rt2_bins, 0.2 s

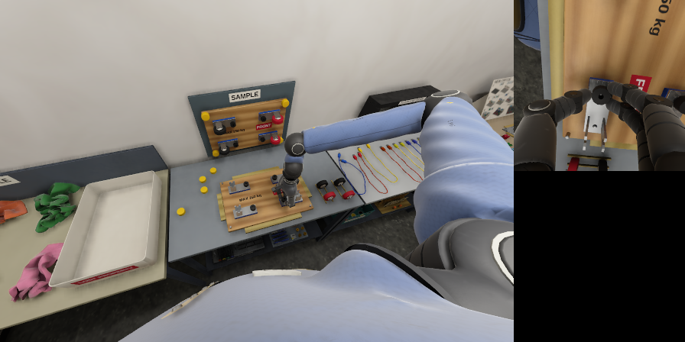R 516 -256 64, 1 0 -100, 99 14 1, 23, tips 0 -24 176, 15 22 178, -15 22 177. Camera 129 -24 857, 60 -13 -79, -22 -98 0

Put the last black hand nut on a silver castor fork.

0 128 127 129 129 128 199 212 128 128 128 128 128 128 128 128 128
